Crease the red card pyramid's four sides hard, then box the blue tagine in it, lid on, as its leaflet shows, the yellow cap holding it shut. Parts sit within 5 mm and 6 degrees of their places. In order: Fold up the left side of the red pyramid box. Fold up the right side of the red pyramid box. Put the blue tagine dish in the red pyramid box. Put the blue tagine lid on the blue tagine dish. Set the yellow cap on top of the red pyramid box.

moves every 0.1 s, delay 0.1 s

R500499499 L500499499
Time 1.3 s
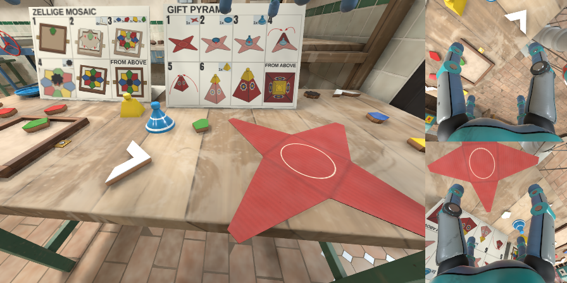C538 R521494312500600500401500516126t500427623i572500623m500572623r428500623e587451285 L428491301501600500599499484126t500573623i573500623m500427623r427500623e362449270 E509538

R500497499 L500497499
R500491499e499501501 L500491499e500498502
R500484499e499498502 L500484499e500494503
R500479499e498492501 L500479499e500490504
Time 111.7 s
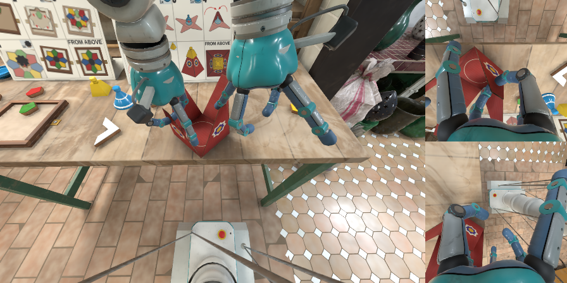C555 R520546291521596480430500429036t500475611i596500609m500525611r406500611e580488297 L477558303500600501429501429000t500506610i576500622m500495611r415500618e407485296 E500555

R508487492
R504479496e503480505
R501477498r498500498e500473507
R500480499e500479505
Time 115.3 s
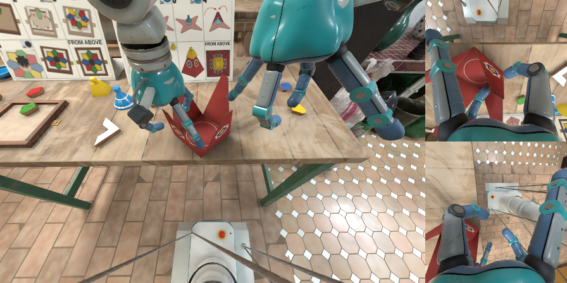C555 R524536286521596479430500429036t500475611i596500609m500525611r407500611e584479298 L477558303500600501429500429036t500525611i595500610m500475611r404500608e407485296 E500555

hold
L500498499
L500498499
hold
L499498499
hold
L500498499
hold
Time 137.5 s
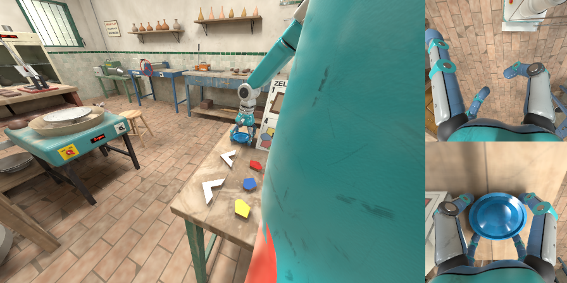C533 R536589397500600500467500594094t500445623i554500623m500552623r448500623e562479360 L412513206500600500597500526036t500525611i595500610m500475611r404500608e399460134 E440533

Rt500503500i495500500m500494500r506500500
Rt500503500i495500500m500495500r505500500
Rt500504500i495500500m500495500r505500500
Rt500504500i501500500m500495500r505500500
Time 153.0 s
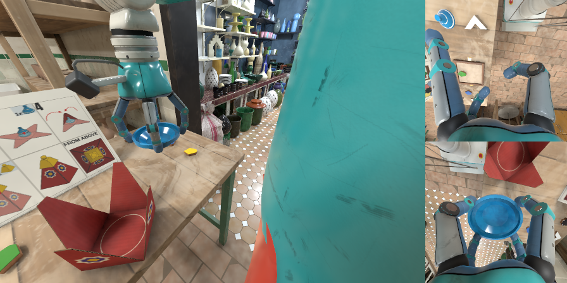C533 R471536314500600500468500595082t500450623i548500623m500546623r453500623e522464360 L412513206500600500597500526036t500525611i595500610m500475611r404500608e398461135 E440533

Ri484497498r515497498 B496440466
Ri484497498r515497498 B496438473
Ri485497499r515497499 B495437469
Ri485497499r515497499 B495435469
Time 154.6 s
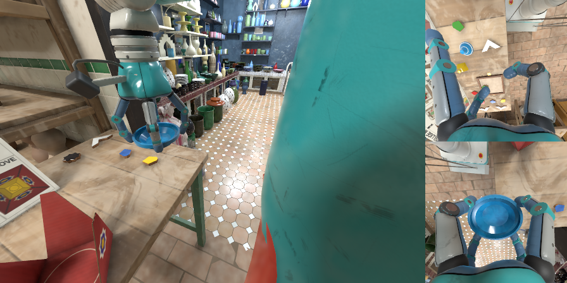C533 R471536314500600500468500595082t500450623i548500623m500546623r453500623e525464359 L412513206500600500597500526036t500525611i595500610m500475611r404500608e398460136 E440533

Ri485497499r515497499
Ri484497499r515497499
R502499502i484497498r515497498
R499499500i484497498r515497498 L500499500 B500499512 E507504
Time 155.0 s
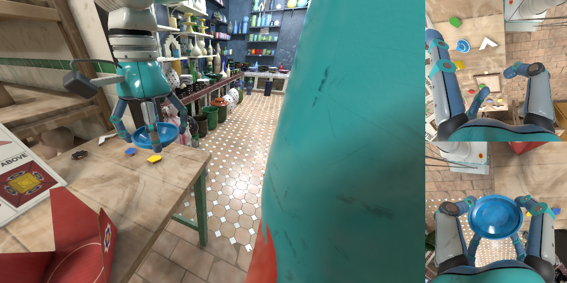C533 R471536313500600500468500595082t500450623i548500623m500546623r453500623e522464360 L412513206500600500597500526036t500525611i595500610m500475611r404500608e398460135 E440533

R494499497500499500500i485497498r515497498 L500499494500499500500 E530515
R496497495501498500500i485497499r515497499 L505498490501498500500 E562531
Ri485497499r515497499 L502498494 E595548
R499500502i484497499r515497499 L498500503 E619561
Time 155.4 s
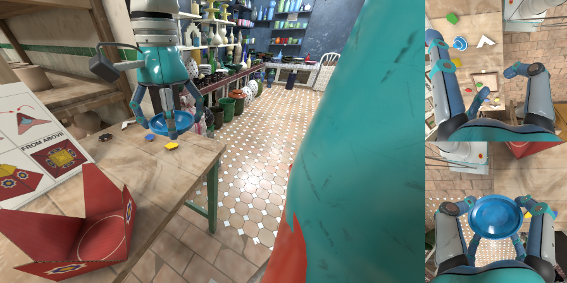C539 R488533318500600500487500599082t500450623i548500623m500546623r453500623e547462353 L409511224500600500600500506036t500525611i595500610m500475611r404500608e381458157 E453539

R503500502500501500500i484497499r515497499 L499499505500501500500 E631566
R506498498500502500500t500510500i484497499r515497498 L502498501 E626564
R505497496i485497499r515497498 L503498499500501501500 E608555
R503498498i485497498r515497498 L502499501 E576539
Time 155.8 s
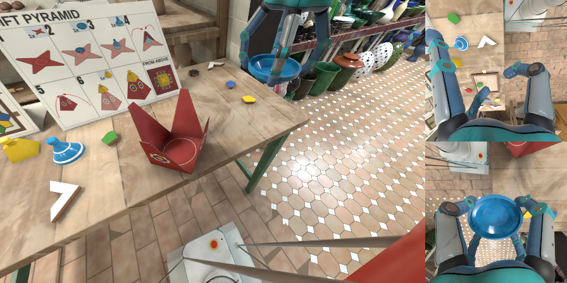C555 R537528313500600500542500591082t500450623i548500623m500546623r453500623e605457312 L420506275500600500588500453036t500525611i595500610m500475611r404500608e361453233 E484555

R502499500i484497498r515497498 L501499503500501500500
Ri484497498r515497498
Ri485497498r515497498
Ri485497498r515497498
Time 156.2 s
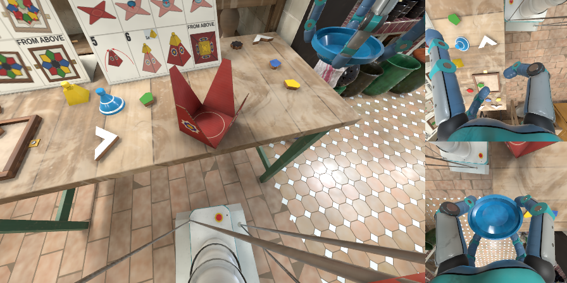C559 R548527307500600500554500584082t500450623i548500623m500546623r453500623e616455296 L427504287500600500580500440036t500525611i595500610m500475611r404500608e363452254 E492559

Ri485497498r515497498
Ri484497498r515497498
Ri484497499r515497499
R496499500i485497499r515497499
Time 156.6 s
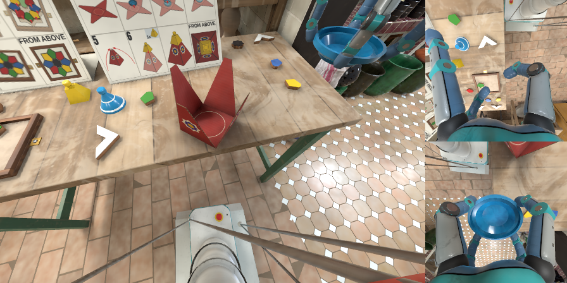C559 R548527307500600500554500584082t500450623i548500623m500546623r453500623e616455295 L427504288500600500580500440036t500525611i595500610m500475611r404500608e363452254 E492560

R487500501i485497499r515497499
R476502503i484497498r515497498
R464504505i484497498r515497498
R455505505i484497498r515497498
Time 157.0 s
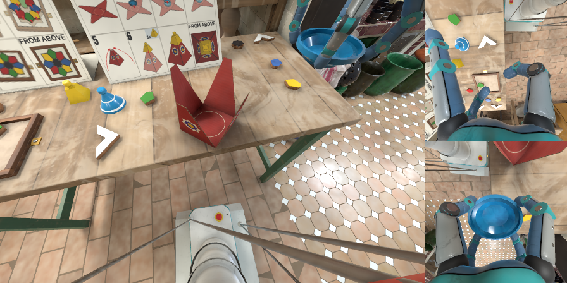C559 R538529309500600500554500584082t500450623i548500623m500546623r453500623e607458302 L427504287500600500580500440036t500525611i595500610m500475611r404500608e363452254 E492560

R450505505500499501500i485497498r515497498
R448505506i485497499r515497499
R448505506i485497499r515497499e449509515
R449506506i485497499r515497499e450507511
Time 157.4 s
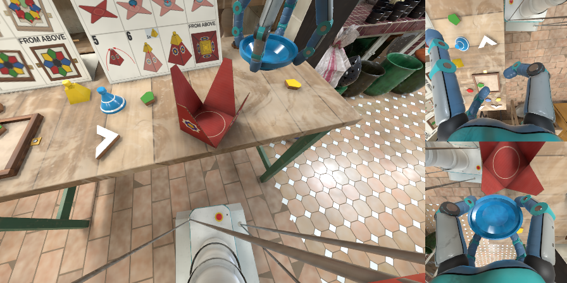C559 R516532312500600499554500584082t500450623i548500623m500546623r453500623e585464310 L427505288499600500580500440036t500525611i595500610m500475611r404500608e363452254 E492560

R454506505i484497498r515497498e453506507
R463504503500499500500i484497498r515497498e464508503
R473501503i484497498r515497498e473505501
R483500501i485497498r515497498
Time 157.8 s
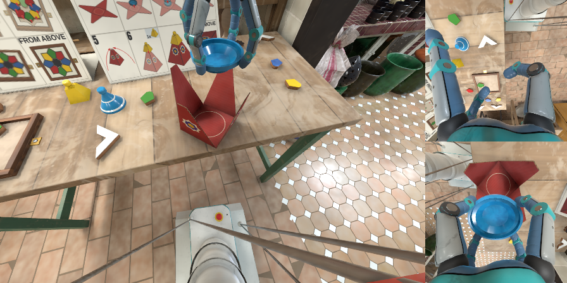C559 R499534315500600499553500585082t500450623i548500623m500546623r453500623e568466312 L427504288500600500580500440036t500525611i595500610m500475611r404500608e363452254 E492559

R493500500i485497499r515497499
R499498500501500501500i485497499r515497499
Ri484496499r515496499
Ri484496498r515496498
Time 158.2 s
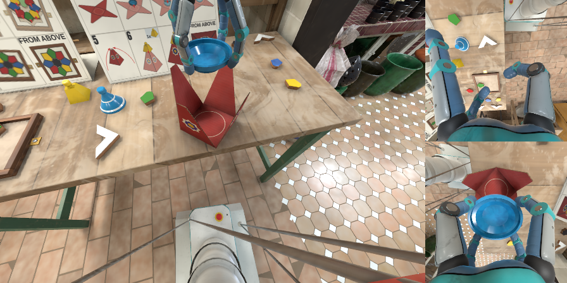C559 R497534315500600500553500585082t500450623i548500623m500546623r453500623e567466312 L427504288500600500580500440036t500525611i595500610m500475611r404500608e363451254 E492560

Ri484496498r515496498
R500499499i484496498r515496498
R500506499i485496499r515496498
R500516499i485496499r515496498
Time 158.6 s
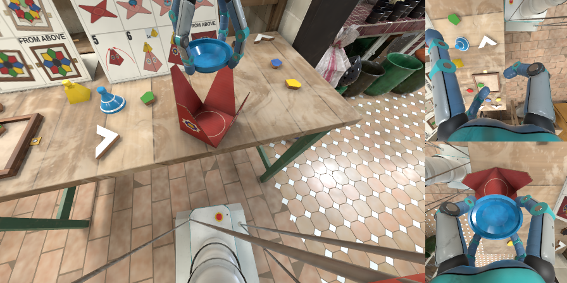C559 R497536315500600500553500585082t500450623i548500623m500546623r453500623e567467312 L427504288500600500580500440036t500525611i595500610m500475611r404500608e363452254 E492560

R500527499i485496499r515496499
R500535499i484496498r515496498
R500539499i484496498r515496498
R500538499i484496498r515496498
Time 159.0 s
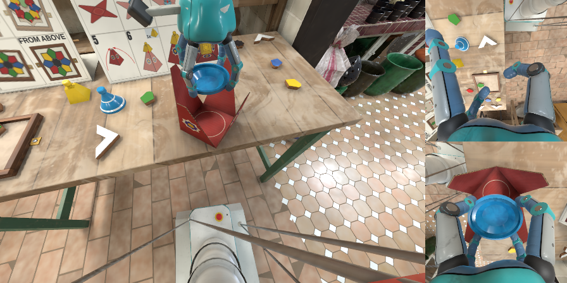C559 R497551315500600500553500585082t500450623i548500623m500546623r453500623e565476311 L427504287500600500580500440036t500525611i595500610m500475611r404500608e363451254 E492560

R500533499i485496499r515496499
R500527500i485496499r515496499e495514496
R500523499i485496499r515496499
R500522499i484496498r515496498
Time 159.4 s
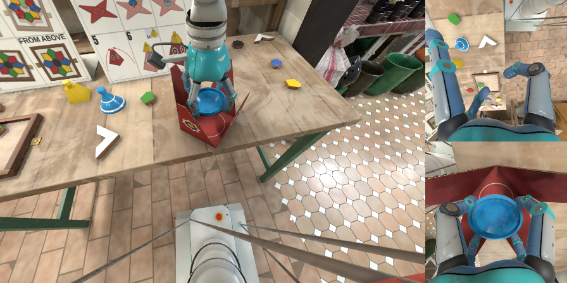C559 R497565315500600500553500585082t500450623i548500623m500546623r453500623e563484309 L427504288500600500580500440036t500525611i595500610m500475611r404500608e363452254 E492560

R500522499i484496498r515496498
R500521500i484496498r515496498
R500518499i485496499r515496498
R500515499i485496499r515496498
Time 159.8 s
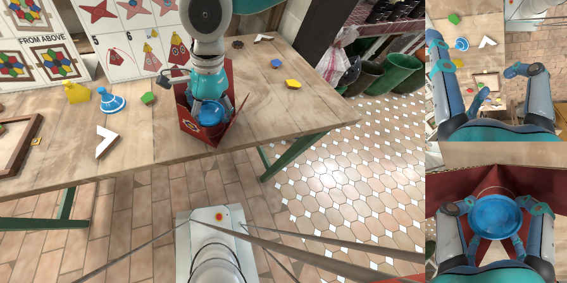C559 R497574315500600500553500585082t500450623i548500623m500546623r453500623e561490307 L427504287500600500580500440036t500525611i595500610m500475611r404500608e363452254 E492560

R500512499i485496499r515496499
R500508499i484496498r515496498
R500504499i484496498r515496498
Ri484496498r515496498
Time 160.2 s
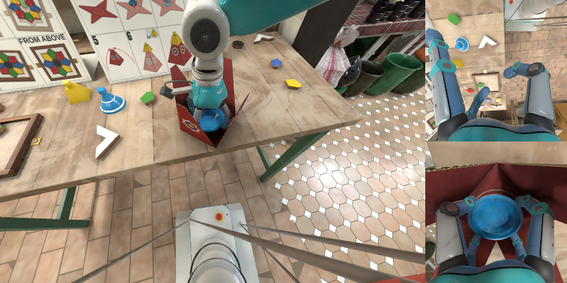C559 R497579315500600500553500585082t500450623i548500623m500546623r453500623e560493306 L427504287500600500580500440036t500525611i595500610m500475611r404500608e363452254 E492560

Ri485496498r515496498
Ri485496499r515496499
Ri485496499r515496499
R501499500i484496499r515496499
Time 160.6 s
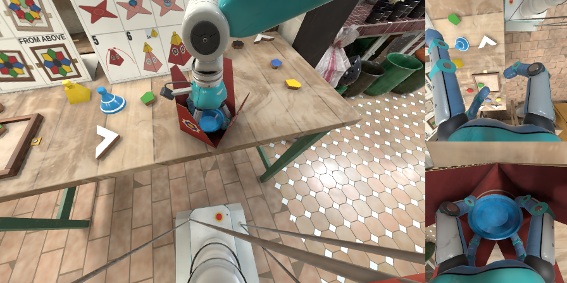C559 R497579315500600500553500585082t500450623i548500623m500546623r453500623e560493306 L427504288500600500580500440036t500525611i595500610m500475611r404500608e363452254 E492560

R501500500i484496498r515496498
Ri484496498r515496498
R500499499i484496498r515496498
Ri485496498r515496498
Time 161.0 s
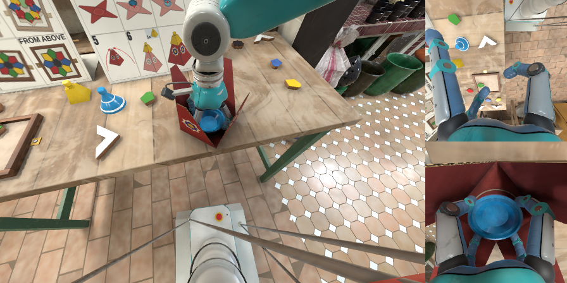C559 R497579315500600500553500585082t500450623i548500623m500546623r453500623e560493306 L427504287500600500580500440036t500525611i595500610m500475611r404500608e363452254 E492560

Ri485496499r515496498
R500499499t500508500i488497499m500490499r512497499
Rt500503500i495499500m500496500r504499500
Rt500499500i501500500m500501500r499500500
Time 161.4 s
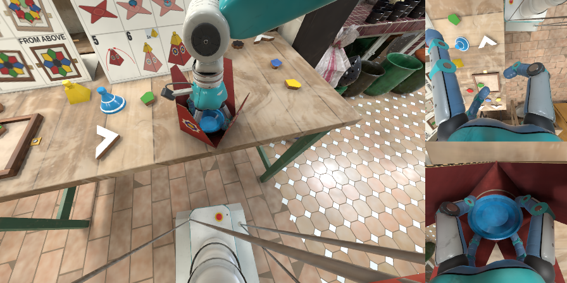C559 R497580315500600500553500585083t500450623i548500623m500546623r452500623e560493306 L427504287500600500580500440036t500525611i595500610m500475611r404500608e363452254 E492560

Rt500498500i502500500m500502500r498500500
Rt500497500i503500500m500503500r497500500
Rt500496500i504500500m500504500r496500500
Ri505500500m500507500r494500500
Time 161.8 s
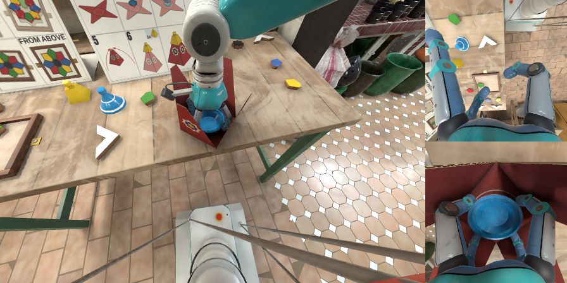C559 R497580315500600500553500585088t500447623i551500623m500548623r450500623e560493306 L427504288500600500580500440036t500525611i595500610m500475611r404500608e363452254 E492560

Rt500499500
Ri502500500r497500500
hold
hold
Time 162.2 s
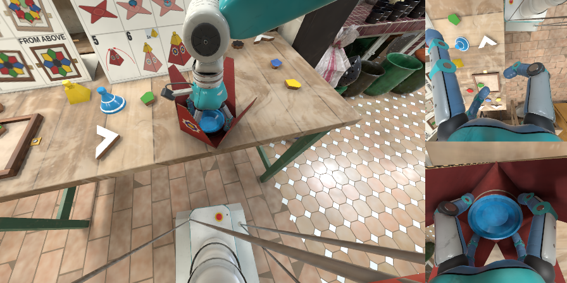C559 R497580315500600500553500585096t500445623i554500623m500554623r446500623e560493306 L427504287500600500580500440036t500525611i595500610m500475611r404500608e363452254 E492560

hold
R500491500t500497500i503500500m500504500r497500500
R500483500
R500479499i503500500m500503500r497500500e503486506
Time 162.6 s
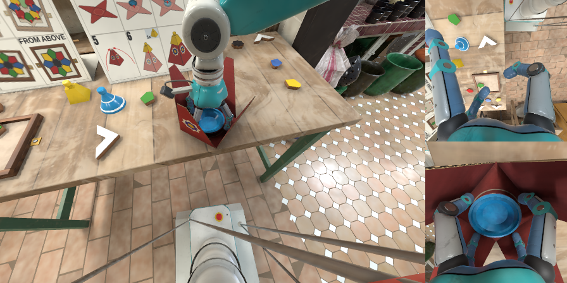C559 R497576315500600501553500585100t500443623i556500623m500557623r444500623e561491306 L427504287500600500580500440036t500525611i595500610m500475611r404500608e363452254 E492560

R500476499e503484506
R501468500e505481507
R501459499e507476508
R501452499
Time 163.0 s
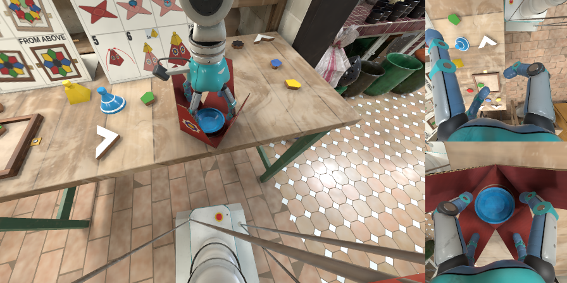C559 R497563315500600501553500585102t500443623i557500623m500558623r442500623e564482310 L427504287500600500580500440036t500525611i595500610m500475611r404500608e363452254 E492560

R500448499
R500450499
R500456499
R501466499
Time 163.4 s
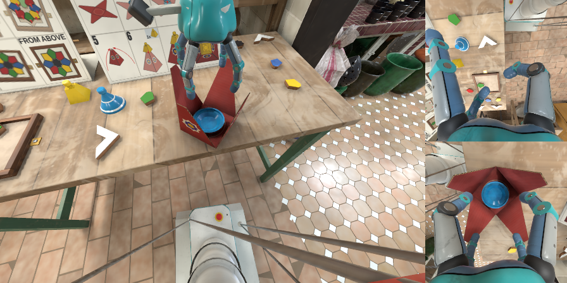C559 R497542315499600500553500585102t500443623i557500623m500558623r442500623e567471312 L427504288500600500580500440036t500525611i595500610m500475611r404500608e363452254 E492560

R501477499
R500488499
R500496500
Re499498500
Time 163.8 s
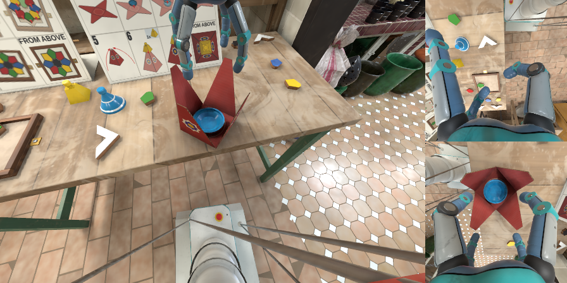C559 R497536315500600500553500585102t500443623i557500623m500558623r442500623e567468312 L427504288500600500580500440036t500525611i595500610m500475611r404500608e363452254 E492560

hold
hold
hold
Lt500505505i499500501m500494505r503500503
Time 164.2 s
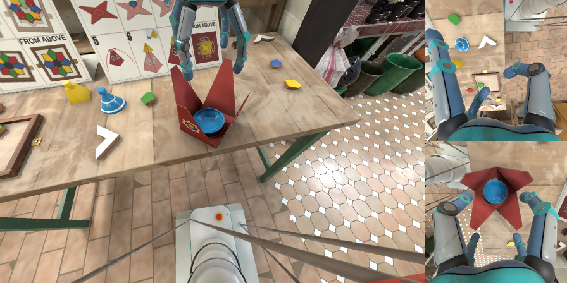C559 R497536315500600500553500585102t500443623i557500623m500558623r442500623e567467312 L427505288500600500580500440036t500525611i595500610m500475611r404500608e363452254 E492560

Lt500518512i492500506m500480512r510500508
Lt500536513i483500511m500467513r518500512
Lt500537508i480500511m500462507r521500512
Lt500529501i485500508
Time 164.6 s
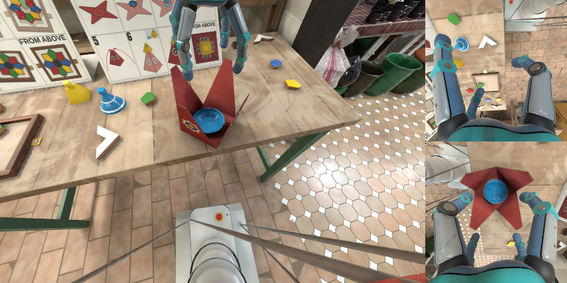C559 R497536315500600500553500585102t500443623i557500623m500558623r442500623e567468312 L427505287500600500580500440097t500557625i581500619m500446625r419500619e363452254 E492560

Lt500516498m500482498
hold
Lm500495499
R501498499 L500500500t500496500i495500500m500504500r506500501
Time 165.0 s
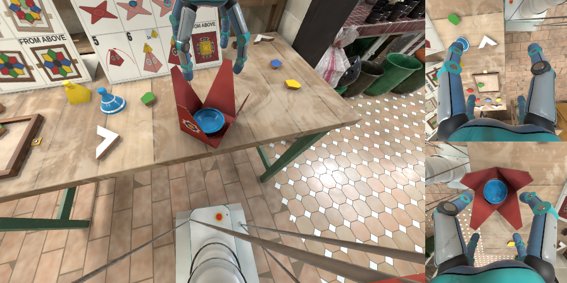C559 R497536315500600500553500585102t500443623i557500623m500558623r442500623e567468312 L427505288500600500580500440126t500572623i573500623m500428623r427500623e363452254 E492560

R509498500 L499505506t500488500i488500500m500512500r513500501
R519497501 L498512513500499500500t500488500i489500500r513500500
R530495502 L497520522500498500500t500491499i489500499m500510499r511500499
R540494503 L496527529500498500500t500494499i489500499m500510499r510500499
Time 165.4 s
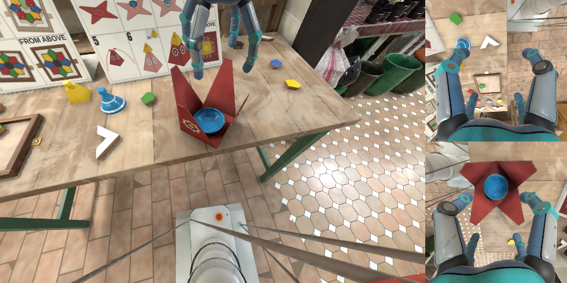C559 R505535316500600500553500585102t500443623i557500623m500558623r442500623e575467312 L426510293500600500581500441106t500560623i560500623m500440624r441500623e364456256 E492560

R547493503e545491493 L495532534500498500500t500495500i489500500m500511500r512500500
R550493503e546487490 L494535537500498500500t500495500i488500500m500512500r513500500
R552493503 L494535538501498500500t500494500i487500500m500512500r513500500
R551492503 L494534538501498500500t500493500i488500500m500512500r512500500
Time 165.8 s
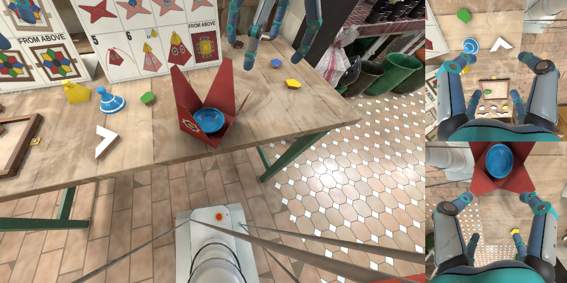C559 R527532317499600500553500585102t500443623i557500623m500558623r442500623e596461307 L424525310500600499583499444086t500553623i547500623m500453623r455500623e368465263 E492560

R552492503 L494534538501498500500t500492500i488500500m500512500r512500500
R551493503500500499500 L494534536501497500500t500491500i488500500m500512500r512500500e518518517
R547493503 L494532534t500491500i489500500m500511500r510500500e519515517
R540494502 L495527531501498500500t500488500i495500500m500505500r505500500
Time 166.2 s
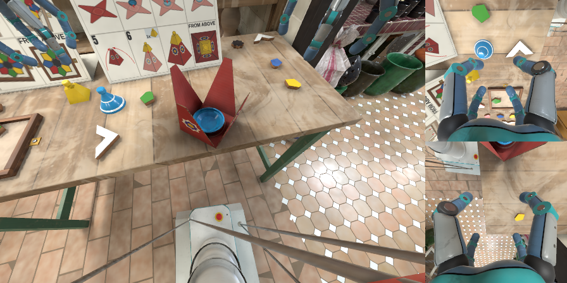C559 R549529319500600500553500585102t500443623i557500623m500558623r442500623e614457297 L422541326500600499584499446063t500543623i533500623m500467623r468500623e376473271 E492559

R530496501 L497520522t500488500i496500500m500505500r503500500
R521496501 L498513515i499500500m500501500r501500500
R511497500 L498506507t500497499i491500498m500509498r508500498
Lt500497500i499500500m500501500r501500500
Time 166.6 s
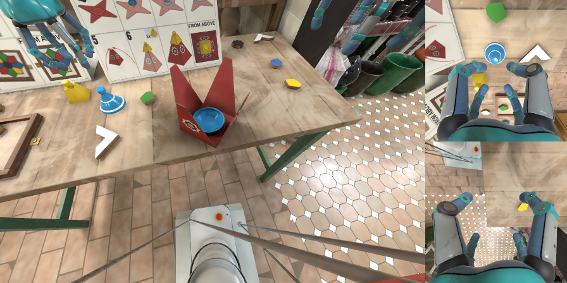C559 R558528319500600500553500585102t500443623i557500623m500558623r442500623e621455291 L421548334500600499585499448047t500532623i529500623m500471623r472500623e381477275 E492560

Lt500496499i495500499m500506499r505500499
Lt500490497i490500496m500511496r510500496
L501500499t500499500i499500500m500500499r500500501
L500507499t500501501i505500501m500495501r495500501
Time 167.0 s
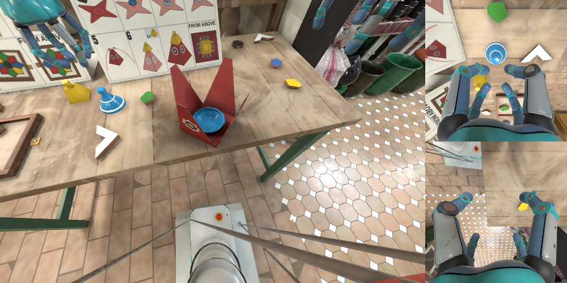C559 R558528319500600500553500585102t500443623i557500623m500558623r442500623e621455291 L421548334500600500585500448033t500526621i522500621m500479621r478500621e381477275 E492560

L500515499
L500524500r495500501
L499530500i502500501
L499531499
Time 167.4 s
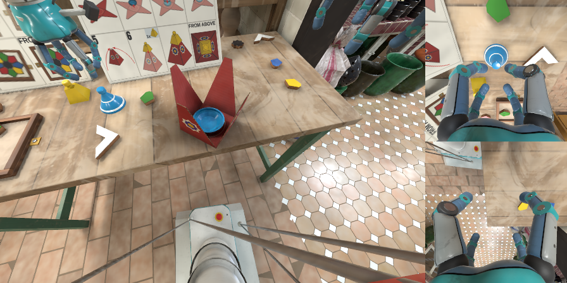C559 R558528319500600500553500585102t500443623i557500623m500558623r442500623e621455291 L421558334500600499585499448043t500528623i529500623m500472623r472500623e383483275 E492560

L500527499
L500521499
L500514499
L500506499
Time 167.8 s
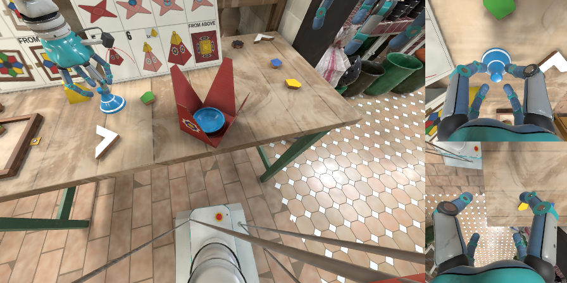C559 R558528319500600500553500585102t500443623i557500623m500558623r442500623e621455291 L420569334500600500585499448043t500528623i529500623m500472623r471500623e386488275 E492560

hold
hold
hold
hold
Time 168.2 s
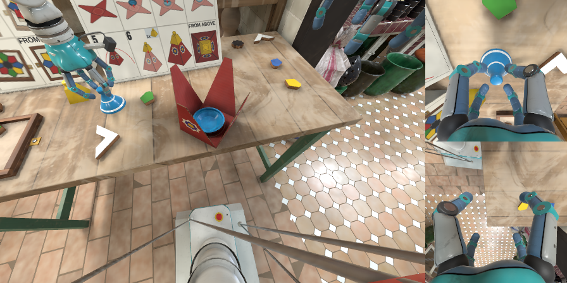C559 R558528319500600500553500585102t500443623i557500623m500558623r442500623e621455291 L421569334500600500585499448043t500528623i529500623m500472623r471500623e386488275 E492560

hold
hold
hold
Lt500496500i495500500m500504500r505500500
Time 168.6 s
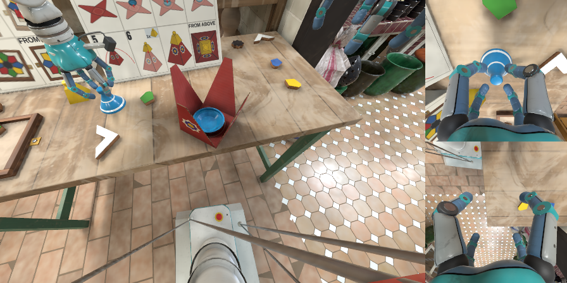C559 R558528319500600500553500585102t500443623i557500623m500558623r442500623e621455291 L420569334500600500585500448043t500528623i529500623m500472623r471500623e386488275 E492560

hold
Lt500496500i494500500m500504500r505500500
Lt500496500i494500500m500504500r505500500
Lt500496500i494500500m500504500r505500500
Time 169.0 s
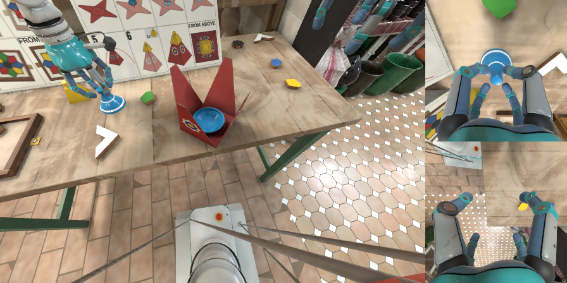C559 R558528319500600500553500585102t500443623i557500623m500558623r442500623e621455291 L420569334500600500585500448034t500524623i523500623m500476623r476500623e386488275 E492560

Lt500496500i494500500m500504500r505500500
Lt500496500i494500500m500504500r505500500
Lt500496500i494500500m500504500r505500500
Lt500496500i494500500m500504500r505500500
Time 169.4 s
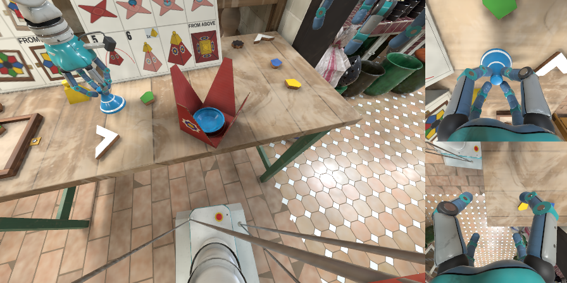C559 R558528319500600500553500585102t500443623i557500623m500558623r442500623e621455291 L420569334500600500585500448025t500519623i517500624m500480623r482500623e386488275 E492560

Lt500496500i494500499m500504500r505500500
Lt500496500i499500499m500505500r501500499
Lt500501500m500505500r500500499
Lt500499500i497500499m500501500r503500499
Lt500495498i491500496m500505497r508500497
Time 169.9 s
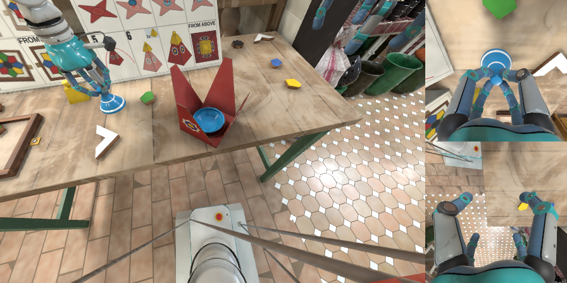C559 R558528319500600500553500585102t500443623i557500623m500558623r442500623e621455291 L420569334500600500585500448019t500517624i516500624m500484624r483500623e386488275 E492560

Lt500491496i486500494m500509495r513500495
Lt500490495i483500492m500513494r516500493
Li484500492m500512494
L500498500
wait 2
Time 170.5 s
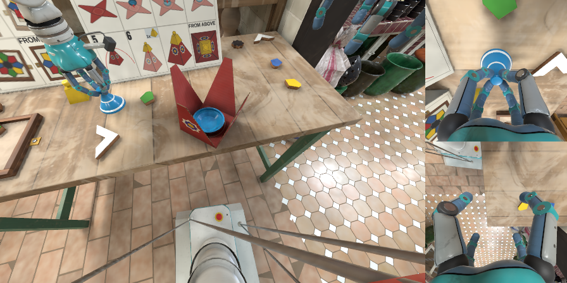C559 R558528319500600500553500585102t500443623i557500623m500558623r442500623e621455291 L420569334500600500585500448017t500515623i514500624m500485623r484500624e386488275 E492560

L500498499
L500494499
L500486499
L500475499
L500465499
